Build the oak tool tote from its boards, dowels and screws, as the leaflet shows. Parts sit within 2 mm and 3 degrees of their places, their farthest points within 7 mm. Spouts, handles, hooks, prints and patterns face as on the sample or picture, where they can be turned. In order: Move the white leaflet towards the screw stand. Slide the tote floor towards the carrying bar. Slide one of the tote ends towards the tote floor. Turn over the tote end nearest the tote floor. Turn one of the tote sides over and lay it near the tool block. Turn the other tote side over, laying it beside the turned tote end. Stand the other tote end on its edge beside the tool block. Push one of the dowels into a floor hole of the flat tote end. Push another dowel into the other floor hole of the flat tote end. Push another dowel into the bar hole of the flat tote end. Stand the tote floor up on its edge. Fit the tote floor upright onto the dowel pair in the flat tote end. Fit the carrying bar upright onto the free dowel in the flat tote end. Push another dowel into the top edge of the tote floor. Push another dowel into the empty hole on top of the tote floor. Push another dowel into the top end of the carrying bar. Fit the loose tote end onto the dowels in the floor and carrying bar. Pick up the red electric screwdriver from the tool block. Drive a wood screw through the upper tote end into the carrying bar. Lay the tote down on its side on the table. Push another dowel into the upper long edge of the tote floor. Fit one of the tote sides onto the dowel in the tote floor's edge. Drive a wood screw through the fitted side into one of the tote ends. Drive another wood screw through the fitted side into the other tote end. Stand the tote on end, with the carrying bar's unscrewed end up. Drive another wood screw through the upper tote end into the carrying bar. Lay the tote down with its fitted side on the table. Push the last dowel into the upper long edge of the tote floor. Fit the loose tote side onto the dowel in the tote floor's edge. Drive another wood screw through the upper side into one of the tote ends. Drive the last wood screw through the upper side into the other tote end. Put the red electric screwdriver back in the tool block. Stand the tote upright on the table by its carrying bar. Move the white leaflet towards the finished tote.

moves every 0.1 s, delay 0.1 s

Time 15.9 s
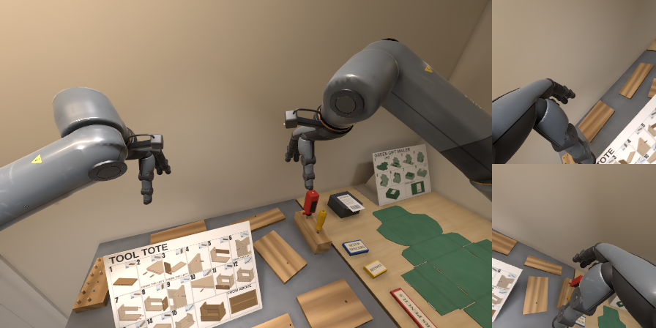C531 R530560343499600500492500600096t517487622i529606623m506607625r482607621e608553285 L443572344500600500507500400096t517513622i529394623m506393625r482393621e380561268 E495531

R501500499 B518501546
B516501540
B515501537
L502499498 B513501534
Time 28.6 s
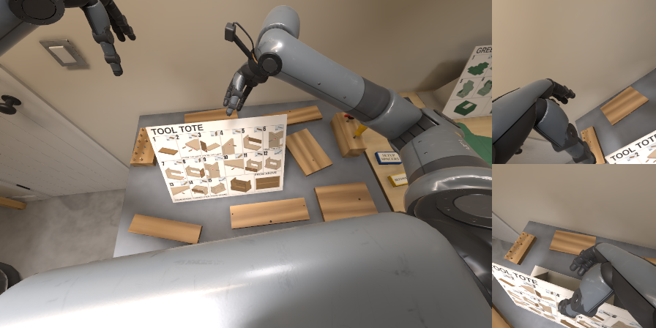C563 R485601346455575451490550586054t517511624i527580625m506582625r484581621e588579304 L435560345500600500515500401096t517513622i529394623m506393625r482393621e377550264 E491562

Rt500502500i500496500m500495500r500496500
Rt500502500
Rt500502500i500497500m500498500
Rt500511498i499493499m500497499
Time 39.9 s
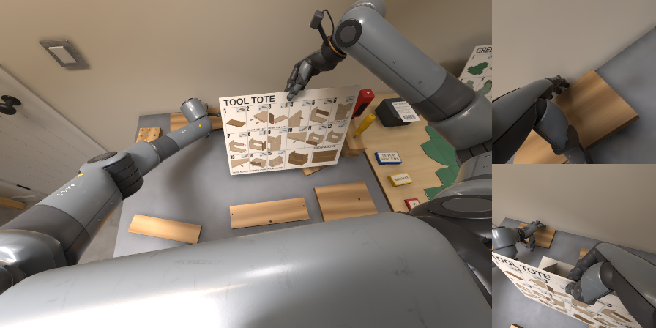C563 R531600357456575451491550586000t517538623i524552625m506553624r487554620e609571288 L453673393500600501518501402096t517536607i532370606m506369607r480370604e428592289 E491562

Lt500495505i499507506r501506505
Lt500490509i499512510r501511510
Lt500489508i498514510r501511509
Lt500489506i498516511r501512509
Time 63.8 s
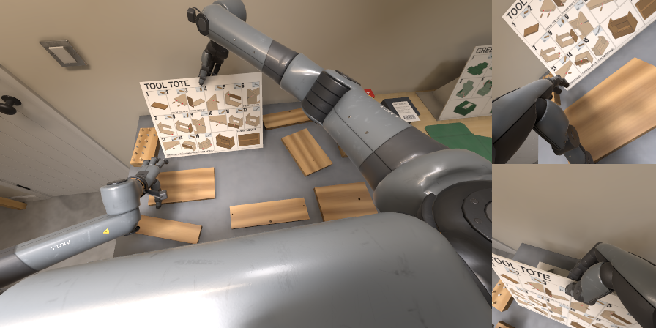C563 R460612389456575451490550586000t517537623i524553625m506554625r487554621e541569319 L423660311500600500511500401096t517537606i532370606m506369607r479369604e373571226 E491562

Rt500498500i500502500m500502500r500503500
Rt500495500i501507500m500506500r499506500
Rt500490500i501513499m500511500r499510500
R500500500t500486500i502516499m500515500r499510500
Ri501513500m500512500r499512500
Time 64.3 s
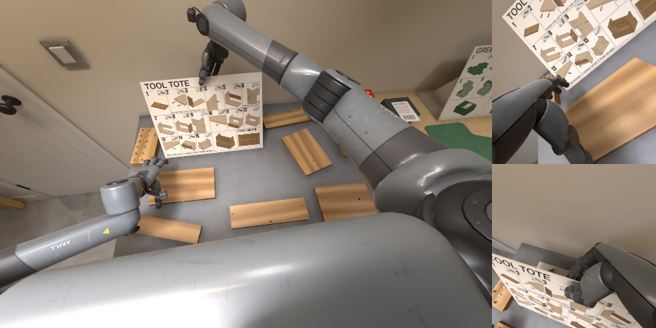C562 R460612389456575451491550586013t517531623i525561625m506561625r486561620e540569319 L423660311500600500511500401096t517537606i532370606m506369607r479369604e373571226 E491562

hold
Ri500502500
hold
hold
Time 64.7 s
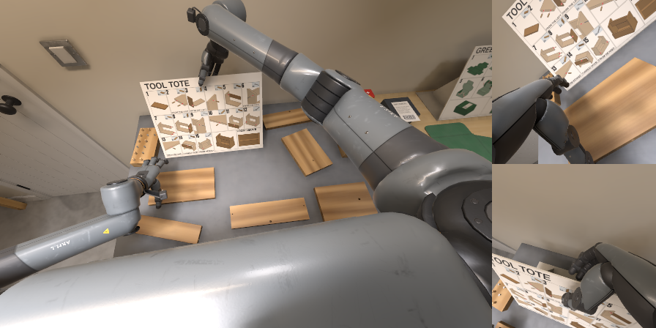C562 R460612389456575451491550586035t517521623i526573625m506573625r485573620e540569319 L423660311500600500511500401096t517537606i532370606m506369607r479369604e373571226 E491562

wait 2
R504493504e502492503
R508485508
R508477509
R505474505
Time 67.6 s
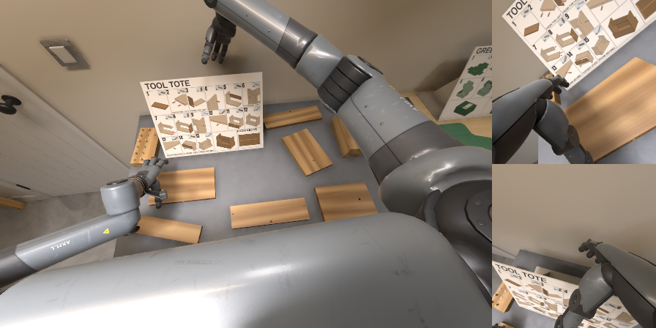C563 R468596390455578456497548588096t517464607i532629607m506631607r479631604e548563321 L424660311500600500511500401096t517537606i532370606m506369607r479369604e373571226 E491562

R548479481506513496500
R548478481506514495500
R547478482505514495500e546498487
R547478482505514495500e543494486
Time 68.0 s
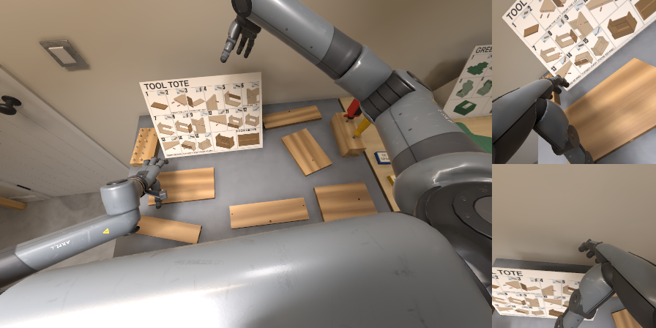C562 R488587383453584474518539590096t517464607i532629607m506631607r479631604e570568317 L423660311500600500511500401096t517537606i532370606m506369607r479369604e372571226 E491562

R547479482505514495500
R548479482505514495500
R549481482505514495500
R549484481505514494500
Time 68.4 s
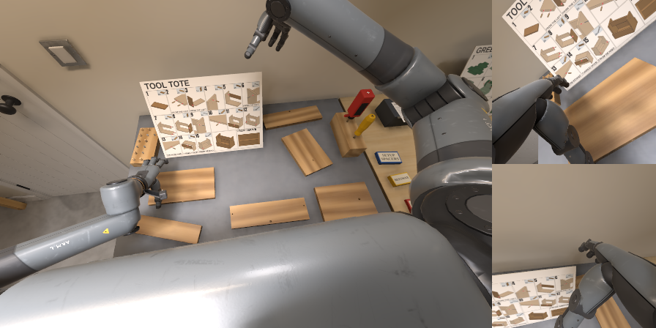C563 R508578376455589491540529587096t517464607i532629607m506631607r479631604e588566310 L423660311500600500511500401096t517537606i532370606m506369607r479369604e372571226 E491562

R546497482504514493500
R540517484501513493500
R533534486499511493500
R526544488498509493500e516506481
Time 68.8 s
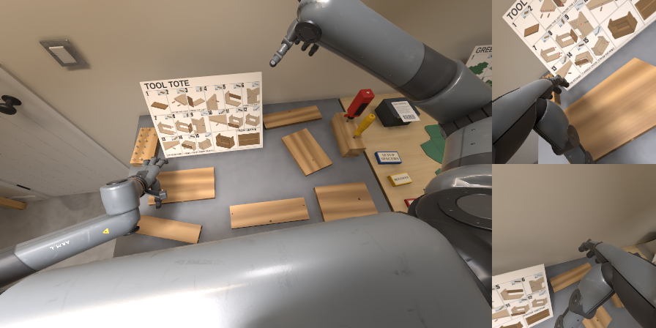C562 R527581369462593504559520578096t517464607i532629607m506631607r479631604e600564301 L423660311500600500511500401096t517537606i532370606m506369607r479369604e372571227 E491562

R522549490498509493500e512506484
R520549490498508493500
R520549490497508493500
R520550490497508494500
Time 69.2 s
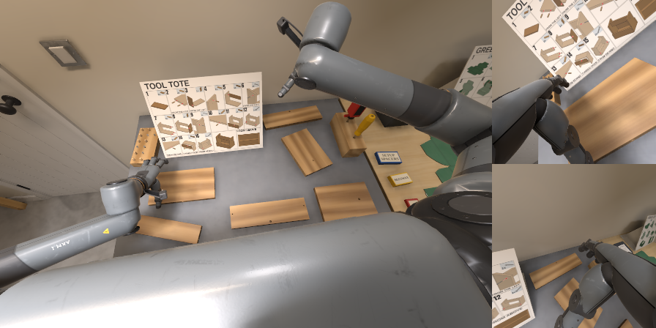C563 R537602365473596505570516570096t517464607i532629607m506631607r479631604e606568293 L423660311500600500511500401096t517537606i532370606m506369607r479369604e372571226 E491562

R520550490498508494500
R520549490498508494500
R520549489497508493500e500512492
R520549489498508493500e499512493
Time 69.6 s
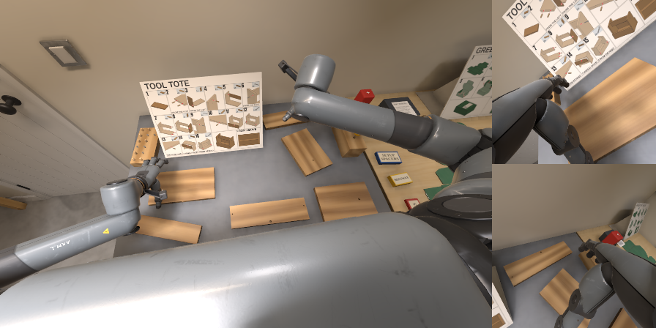C562 R546623360482598505579512560096t517464607i532629607m506631607r479631604e608574288 L423660311500600500511500401096t517537606i532370606m506369607r479369604e372571226 E491562

R520549490498508494500e498514493
R520549490498508494500e496516494
R519548490498508494500e494516495
R519548490498508494500e492517496
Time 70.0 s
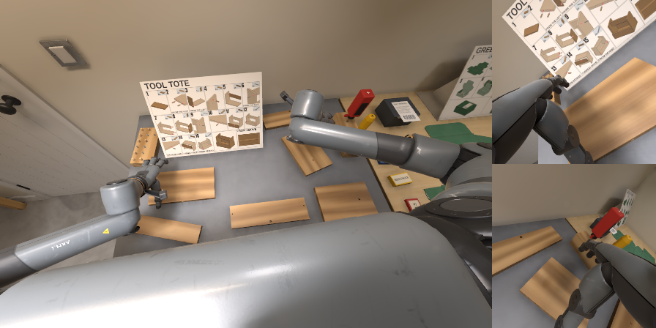C562 R555644356492600503586506550096t517464607i532629607m506631607r479631604e607579285 L423660311500600500511500401096t517537606i532370606m506369607r479369604e373571226 E491562

R517543491498507494500e492515497
R514533493499506495500
R509520496499504497500
R504509498
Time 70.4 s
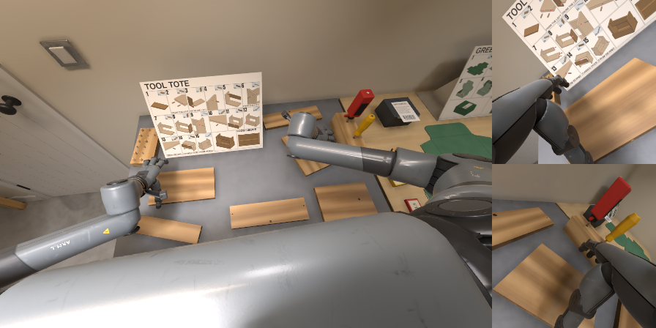C563 R562661353500600500591500541096t517464607i532629607m506631607r479631604e604586283 L423660311500600500511500401096t517537606i532370606m506369607r479369604e373571226 E491562

R501502500
hold
hold
R499509503
R499518505501499500500
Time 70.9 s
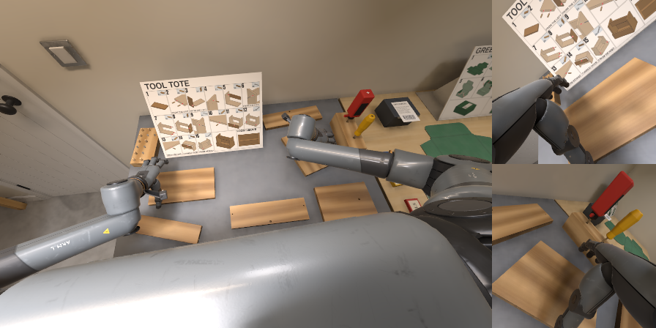C562 R562662353500600500591500540096t517464607i532629607m506631607r479631604e603587283 L423660311500600500511500401096t517537606i532370606m506369607r479369604e373571226 E491562

R499519504
R500516502
R500514501
R500512500
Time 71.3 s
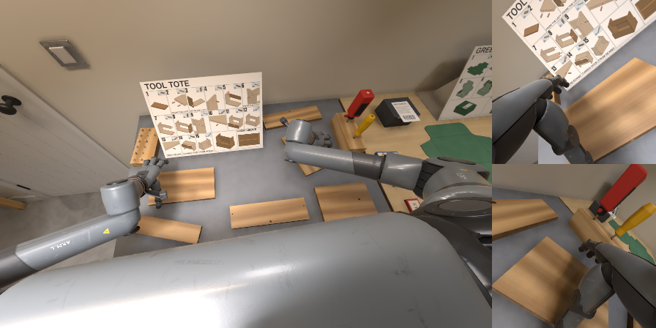C563 R562670354500600501591500541096t517464607i532629607m506631607r479631604e600590284 L423660311500600500511500401096t517537606i532370606m506369607r479369604e373571226 E491562

R500507500
R500503500
hold
hold
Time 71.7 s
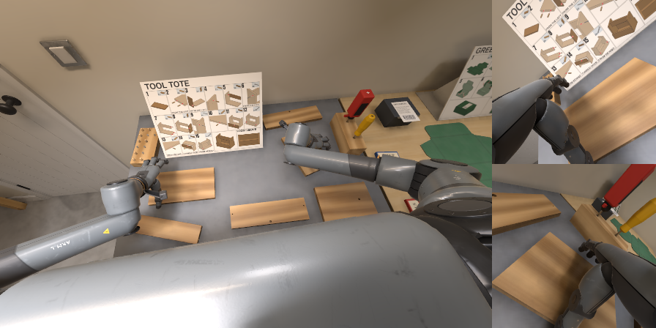C562 R562673355500600501591500541096t517464607i532629607m506631607r479631604e599592284 L423660311500600500511500401096t517537606i532370606m506369607r479369604e373571226 E491562

Rt500503502i500498502m500497503r500495503
Rt500506506i499492507m500492507r501490508
Rt500512510i499488510m500488510r501487510
Rt500512507i499488509m500488509r501488509
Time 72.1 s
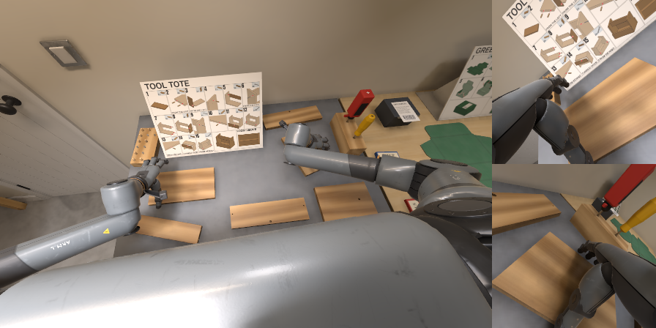C562 R562673354500600501591500541096t517468611i531624611m506626612r480624610e599592284 L423660311500600500511500401096t517537606i532370606m506369607r479369604e373571226 E491562

Rt500511506i499487508m500488508r501488508
Rt500503502i500498501m500500499r500498501
Rt500504503i500498500r500497501
Rt499509505i500496501m500501498
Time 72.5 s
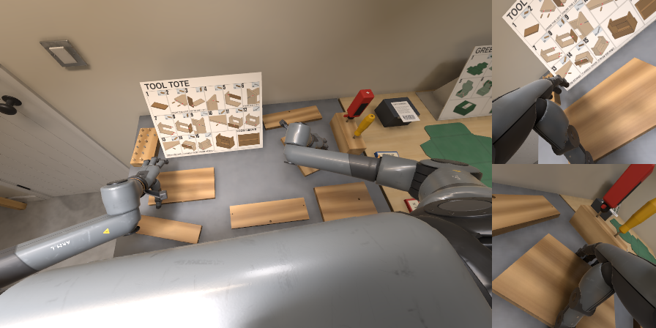C562 R562673355500600501591499541096t517472614i530618616m506618618r481617616e599592284 L423660311500600500511500401096t517537606i532370606m506369607r479369604e373571227 E491562

Rt499510504i500494502m500498500
Rt499510505i500492504m500495502
Rt500512505i500492504
Ri500492504m500496502
Ri500493503
Ri500493503r500498501
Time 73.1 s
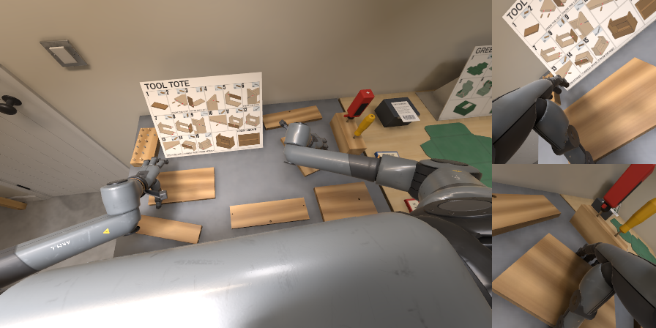C562 R562673355500600501591500541096t517474616i530617617m506618618r481617615e599592284 L423660311500600500511500401096t517537606i532370606m506369607r479369604e373571227 E491562

R500500500i500493503
hold
R500500500
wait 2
R496500496500495500500
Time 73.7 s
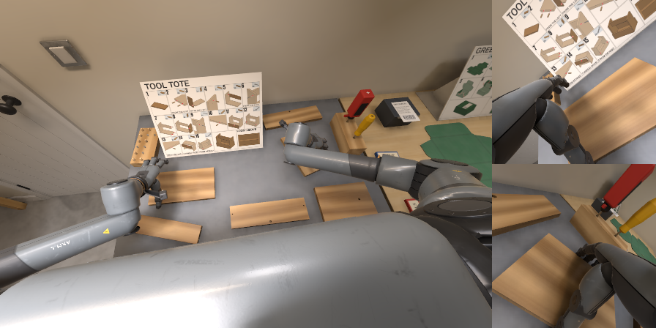C562 R562672355500600501591500541096t517475616i530617617m506618618r481617615e599592284 L423660311500600500511500401096t517537606i532370606m506369607r479369604e373571226 E491562

R491500492500491500500t501512505i500493503r499498501
R488500490500488500500e506494498
R488500489500487500500i500493503r499498501
R488500489500487500500i500493503r499497501
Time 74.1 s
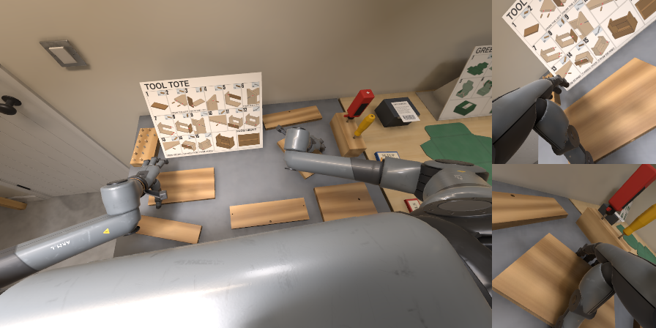C563 R558673351500600501585500553096t518475616i530618616m506618618r481618616e600591283 L423660311500600500511500401096t517537606i532370606m506369607r479369604e372571226 E491562

R488500490500487500500i500493503m500496501r499497501
R488500490500487500500i500493503r499498501
R488500490499487500500i501493503r499498500
R488500490500487500500i501493503r499498500
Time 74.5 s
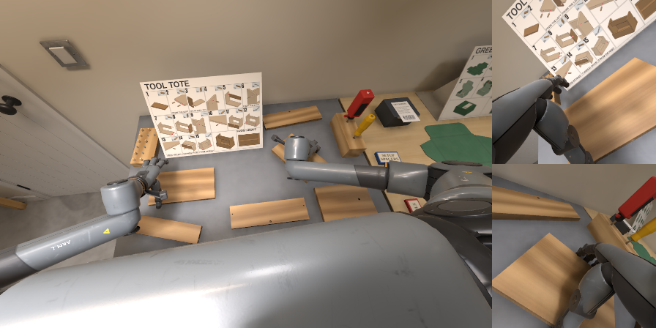C563 R553673347500600501573500568096t518475616i530618616m506618618r481617615e603589281 L423660311500600500511500401096t517537606i532370606m506369607r479369604e373571226 E491562

R488500490500487500500t499511505i501493503r499499500
R488500490500487500500i501493503r499500500
R488500490500488500500i501493503r499500500
R488500489500488500500t500513505i501492503m500495502r499500500e504495500
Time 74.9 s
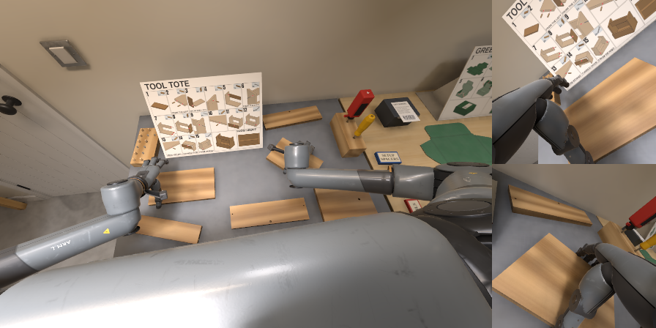C562 R548672343500600500559500581096t517475616i530618616m506618618r481618615e605588280 L423660311500600500511500401096t517537606i532370606m506369607r479369604e373571226 E491562

R489500490500487500500i501492503r499499500
R489500490500487500500t500512505i501492504r498499500
R488500490500487500500i501492504r498499500
R488500490500487500500i501492504r498500500
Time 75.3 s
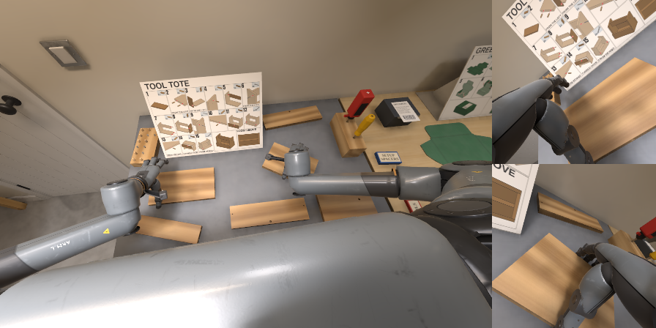C563 R543672339500600500543500591096t517475616i530618616m506618618r481618614e606585280 L423660311500600500511500401096t517537606i532370606m506369607r479369604e373571226 E491562

R488500490500487500500i501492503r498500500
R488501490500487500500t501512505i501493503r498500500
R488501490500487500500i501493503r500498501
R486500490500487500500i501493503
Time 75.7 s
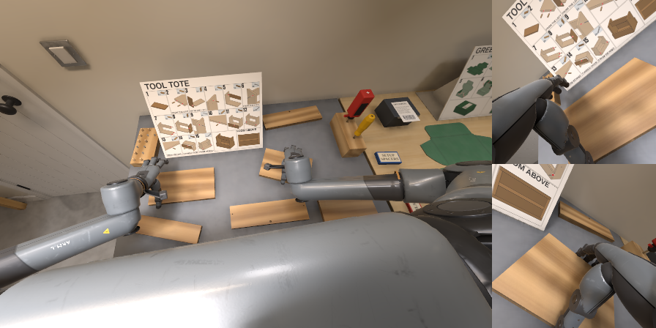C562 R538672335500600500524500597096t517475616i530618617m506618618r481618614e607584279 L423660311500600500511500401096t517537606i532370606m506369607r479369604e373571226 E491562

R483500491500487500500i501493503e499499504
R478500492500487500500i501493503e495501507
R473500494500487500500i501493503r500498501e492505508
R468501496500487501500i501493503e489508509
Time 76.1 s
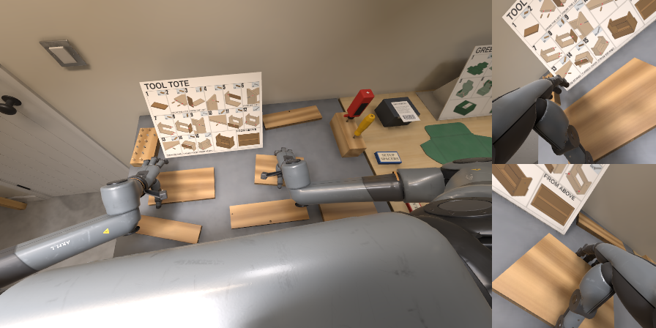C562 R530672331500600500505500600096t517475616i530618617m506618618r481618615e607584280 L423660311500600500511500401096t517537606i532370606m506369607r479369604e372571226 E491562

R467501497500488501500i501493503e487509510
R469500496500489500500i501493503
R474500497500490500500i501493503
R484501498i501493503r500497501
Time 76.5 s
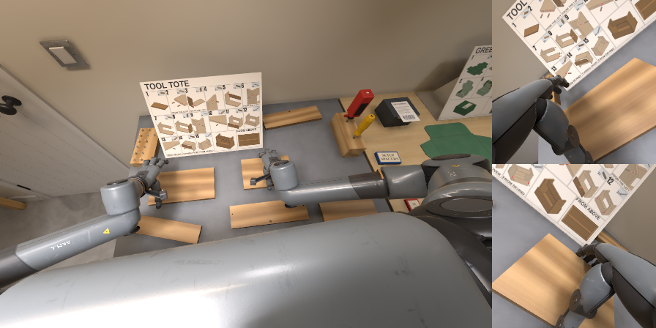C562 R517672330500600500488500599096t517475616i530617617m506618618r481618615e602588284 L423660311500600500511500401096t517537606i532370606m506369607r479369604e372571226 E491562

Ri501494503
Ri501494503
Ri501494503r500498501
R501501501500500500500t501508504i501495502m500496501r500499501
R501500501t500503502i500498501m500499501r500499500
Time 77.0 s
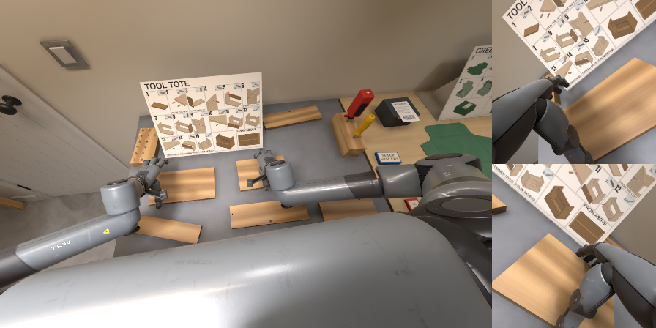C562 R514672329500600500484500599096t517475616i530618617m506617618r481617615e600589286 L423660311500600500511500401096t517537606i532370606m506369607r479369604e373571226 E491562

Rt499500500i500501500m500501500r500500499
Rt499499499i500502499m500502499r500502499
Rt499498498i500502498m500502498r500503498
Rt500497498i500502498m500503498r500503498
Rt500494493i501506494m500507494r499506495
Rt500489489i501510491m500511490r499509493
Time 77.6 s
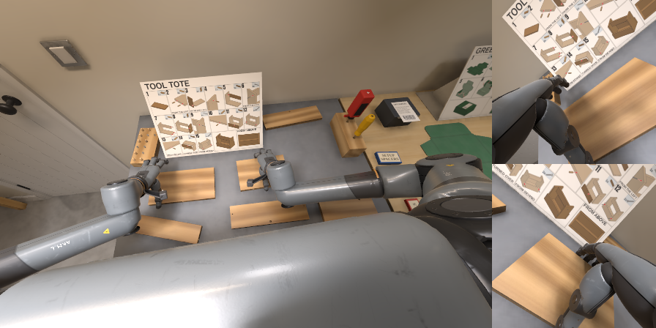C562 R514672329500600500485500599096t517474616i531620615m506620617r481620613e600589285 L423660311500600500511500401096t517537606i532370606m506369607r479369604e373571226 E491562

Rt500493492m500509492r499509493
Rt500495496
Ri500501499
Rr500501499
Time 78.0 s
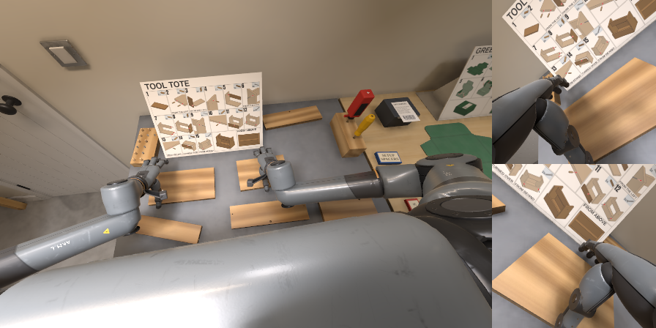C562 R515672329500600500485500599096t517465608i532630606m506631608r480630605e600589285 L423660311500600500511500401096t517537606i532370606m506369607r479369604e373571226 E491562

hold
hold
R500487500
R500473500
